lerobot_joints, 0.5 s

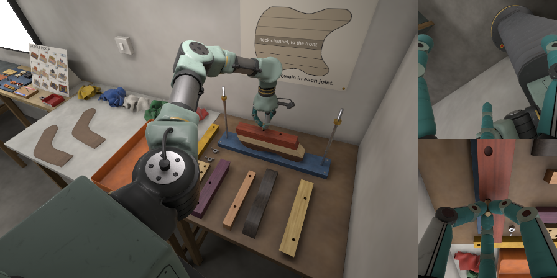R joints 100 53 110 74 53 77 -32, 131 -758 156, 0 0 -100, 36 93 0, 4, tips 0 -9 146, 9 5 146, -9 5 146. L joints 129 40 -82 112 -100 136 -61, 340 176 532, 0 0 -100, 0 -100 0, 142, tips 0 82 147, 71 -41 147, -71 -41 147. Torso joints 474. Base. Camera -165 -105 787, 49 -52 -70, -80 -59 -11
{"right_j1.pos": 100.3, "right_j2.pos": 52.8, "right_j3.pos": 110.2, "right_j4.pos": 73.5, "right_j5.pos": 53.3, "right_j6.pos": 76.6, "right_j7.pos": -32.4, "right_grip.pos": 3, "right_thumb_x.pos": 0.0, "right_thumb_y.pos": -9.2, "right_thumb_z.pos": 145.8, "right_index_x.pos": 9.3, "right_index_y.pos": 5.1, "right_index_z.pos": 145.9, "right_middle_x.pos": -9.2, "right_middle_y.pos": 5.2, "right_middle_z.pos": 145.8, "left_j1.pos": 128.8, "left_j2.pos": 40.4, "left_j3.pos": -82.1, "left_j4.pos": 112.0, "left_j5.pos": -99.9, "left_j6.pos": 136.4, "left_j7.pos": -61.1, "left_grip.pos": 100, "left_thumb_x.pos": 0.0, "left_thumb_y.pos": 82.0, "left_thumb_z.pos": 146.6, "left_index_x.pos": 71.1, "left_index_y.pos": -41.0, "left_index_z.pos": 146.5, "left_middle_x.pos": -71.1, "left_middle_y.pos": -41.0, "left_middle_z.pos": 146.5, "t1.pos": 474.0, "forward.pos": 0.0, "left.pos": 0.0, "turn_left.pos": 0.0}

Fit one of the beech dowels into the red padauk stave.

{"right_j1.pos": 99.2, "right_j2.pos": 53.1, "right_j3.pos": 111.7, "right_j4.pos": 73.1, "right_j5.pos": 54.0, "right_j6.pos": 75.7, "right_j7.pos": -32.0, "right_grip.pos": 0, "right_thumb_x.pos": 0.0, "right_thumb_y.pos": 2.6, "right_thumb_z.pos": 139.6, "right_index_x.pos": -6.6, "right_index_y.pos": -1.9, "right_index_z.pos": 135.9, "right_middle_x.pos": 6.0, "right_middle_y.pos": -3.4, "right_middle_z.pos": 136.5, "left_j1.pos": 128.8, "left_j2.pos": 40.4, "left_j3.pos": -82.1, "left_j4.pos": 112.0, "left_j5.pos": -99.9, "left_j6.pos": 136.4, "left_j7.pos": -61.1, "left_grip.pos": 100, "left_thumb_x.pos": 0.0, "left_thumb_y.pos": 82.0, "left_thumb_z.pos": 146.6, "left_index_x.pos": 71.1, "left_index_y.pos": -41.1, "left_index_z.pos": 146.5, "left_middle_x.pos": -71.1, "left_middle_y.pos": -41.0, "left_middle_z.pos": 146.5, "t1.pos": 474.1, "forward.pos": 0.0, "left.pos": 0.0, "turn_left.pos": 0.0}
